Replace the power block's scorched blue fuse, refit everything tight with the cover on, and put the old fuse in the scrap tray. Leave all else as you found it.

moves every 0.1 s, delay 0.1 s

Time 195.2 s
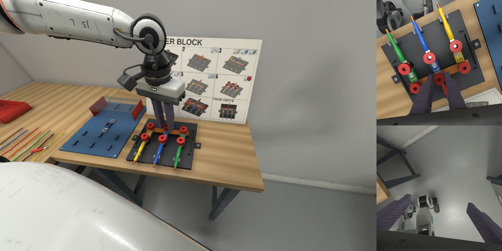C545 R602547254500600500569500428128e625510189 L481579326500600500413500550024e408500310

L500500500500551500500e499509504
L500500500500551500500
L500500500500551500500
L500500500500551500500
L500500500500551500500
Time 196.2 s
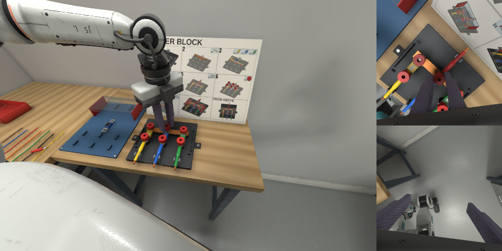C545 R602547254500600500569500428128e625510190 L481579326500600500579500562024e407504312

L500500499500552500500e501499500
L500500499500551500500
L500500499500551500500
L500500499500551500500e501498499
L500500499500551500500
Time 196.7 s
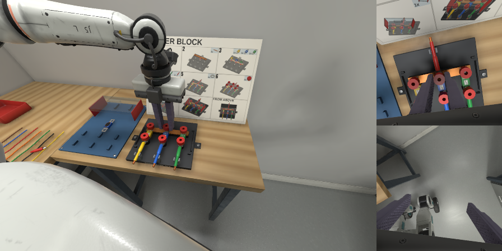C545 R602546254500600500569500428128e625510189 L481579326500600500595500468024e407504312

L500500500500550500510
L500500500500534500508
L500500500500513500500
hold
hold
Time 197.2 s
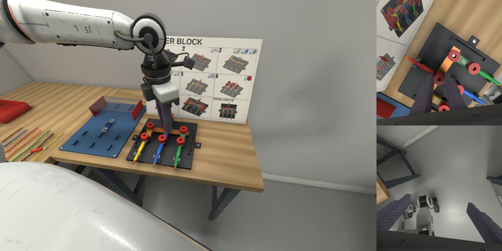C545 R602546254500600500569500428128e625510190 L481579326500600500552500415024e407504312

hold
hold
hold
L500500500500478500500
L500500500500455500500
L500500500500448500500e502494498
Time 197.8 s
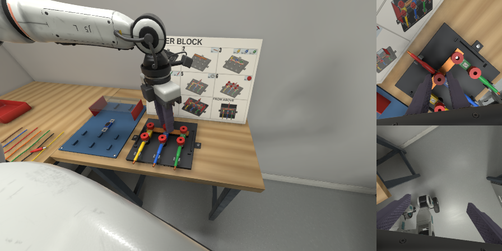C545 R602546254500600500569500428128e625510189 L481579326500600500571500430032e407504312

L500500499500448500500
L500500500500448500500
L500500500500447500500e501492496
L500500500500447500500
L500500500500448500500
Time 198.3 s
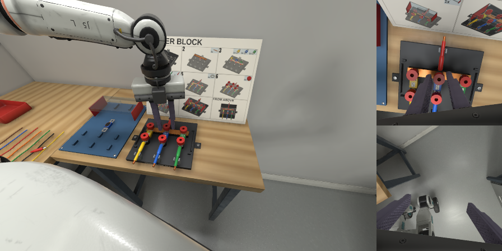C545 R602547254500600500569500428128e625510190 L481579326500600500597500523032e408499310

L500499500500448500500e503491496
L500500500500447500500
L500500500500447500500
L500500500500448500500e504490494
L500500500500448500500
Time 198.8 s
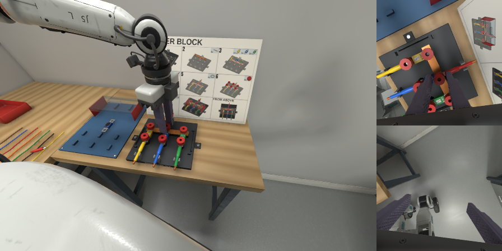C545 R602547254500600500569500428128e625510189 L481579326500600500533500594032e410493307

L500500500500448500500
L500499500501448500500e501496498
L500500500500448500500e500500500
L500501500500447500500e499502501
L500500500500447500500e501499499
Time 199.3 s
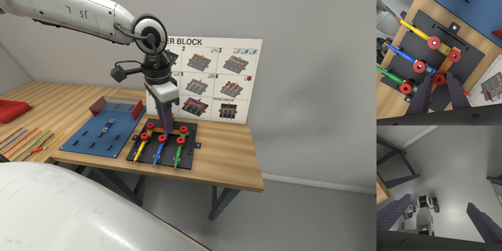C545 R602546254500600500569500428128e625510189 L481579326500600500438500578032e412490305

L500500500500448500500e500500500
L500499500501448500500e500500500
L500500500500448500500e499502501
L500500500500448500500e501500501
L500500500500447501500e501500501
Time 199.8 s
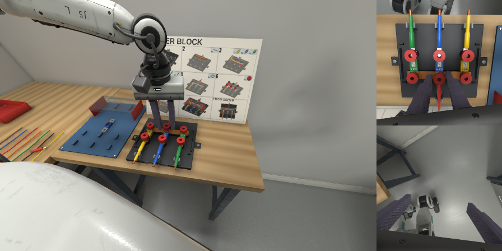C545 R602546254500600500569500428128e625510190 L481579326500600500401500490032e412490305

L500500500500447501500e501499500
L500500500500448500500e500500500
L500500500500452500500
L500500500500470500500e502496497
L500500500500489500500
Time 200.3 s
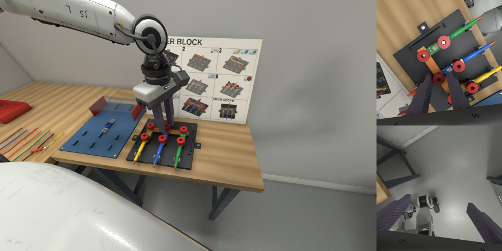C545 R602547254500600500569500428128e625510189 L481579326500600500449500414032e412489305

hold
L500500500500500500467
hold
hold
hold
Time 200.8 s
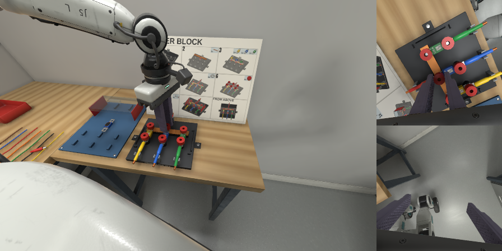C545 R602546254500600500569500428128e625510190 L481579326500600500453500412023e412489304

L500500500500504500500
L500500500500523500500
L500500500500543500500
L500500500500551500500e494514508
L500500500500552500500
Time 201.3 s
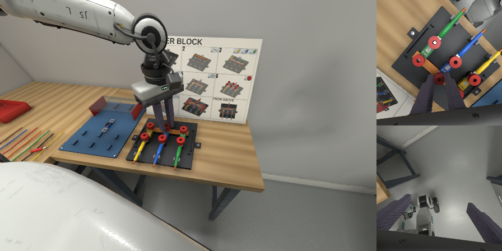C545 R602546254500600500569500428128e625510190 L481579326500600500420500440023e412491305

L500500500500552500500
L500500500500552500500e496512506
L500500500500553500500
L500500500500553500500
L500500500500552500500e497510505
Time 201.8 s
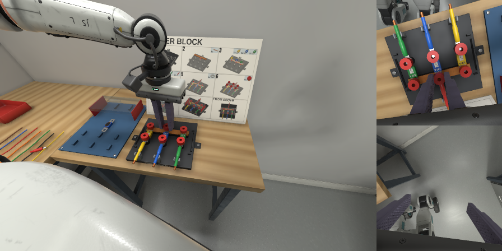C545 R602546254500600500569500428128e625510189 L481579326500600500407500536023e409497309

L500500500499552500500
L500500500499553500500
L500500500500553500500e498509503
L500500500500552500500
L500500500499552500500
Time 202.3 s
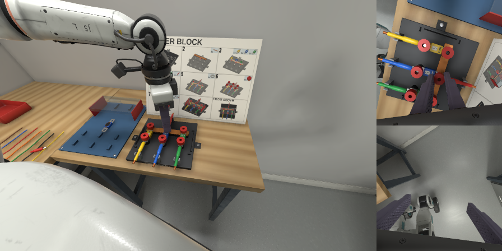C545 R602546254500600500569500428128e625510189 L481579326500600500480500598023e408502311

L500500500499552500500
L500500500500552500500
L500500500499553500500
L500500500499553500500e501496499
L500500500500552500500
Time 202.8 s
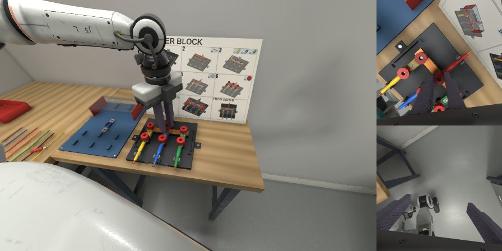C545 R602546254500600500569500428128e625510190 L481579326500600500572500569023e407505312

L500500500500552500500
L500500500500553500500e501500500
L500500500500553500500
L500500500500552500500
L500500500500552500500e501499500
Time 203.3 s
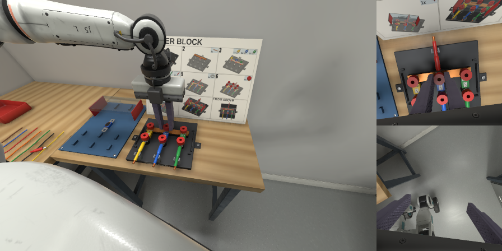C545 R602546254500600500569500428128e625510190 L481579326500600500597500476023e407504312

L500500500500553500500
L500501500500549500510
L500500500500530500500
L500500500500510500500
hold
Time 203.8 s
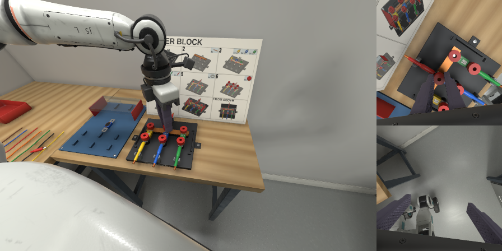C545 R602546254500600500569500428128e625510189 L481579326500600500553500415023e407505312

L500500500500500500500
hold
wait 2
L500500500500478500500
L500500500500455500500
L500500500500448500500
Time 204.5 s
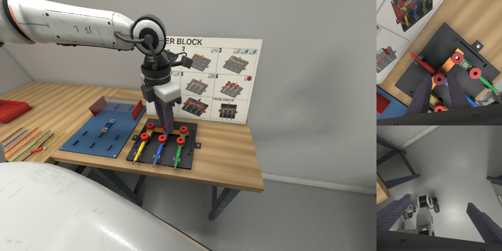C545 R602546254500600500569500428128e625510189 L481579326500600500571500430033e407504312

L500500499500448500500
L500500500500448500500
L500500500500447500500e502493497
L500500500500447500500
L500500500500448500500
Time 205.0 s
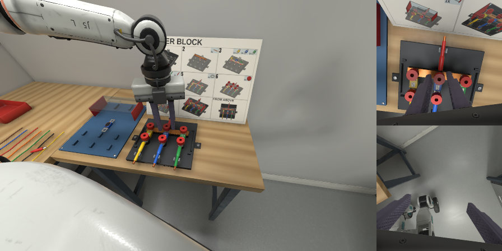C545 R602546254500600500569500428128e625510190 L481580326500600500597500523033e408499310

L500500500500448500500
L500500500500448500500e503491495
L500500500500448500500
L500500500500447500500
L500499500500447500500e505488494
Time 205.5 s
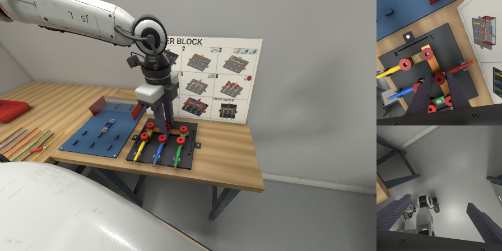C545 R602546254500600500569500428128e625510189 L481579326500600500533500594033e411493307

L500499500500448500500e502495497
L500500500500448500500e501499499
L500500500501448500500e499503501
L500500500501448500500e500500500
L500501500500448500500e500501501
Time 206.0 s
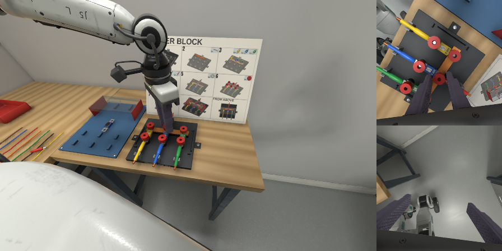C545 R602546254500600500569500428128e625510190 L481579326500600500438500579033e412490305

L500500500500447500500e501499500
L500500500500447500500e500501501
L500500500500448500500e501498499
L500500500500448500500e500500500
L500500500500447500500e501499499
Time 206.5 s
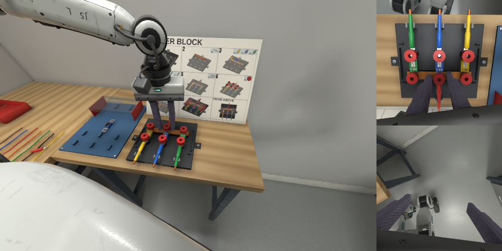C545 R602547254500600500569500428128e625510189 L481580326500600500401500490033e412490305

L500500500500447500500e500501500
L500500500500448501500e500501501
L500500500500452500500e500502502
L500500500500470500500
hold
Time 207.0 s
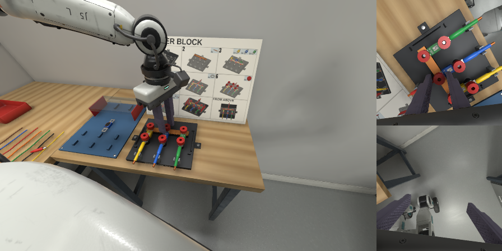C545 R602546254500600500569500428128e625510190 L481580326500600500449500414033e412490305

L500500500500498500500
L500500500500500500467
L500500500
hold
hold
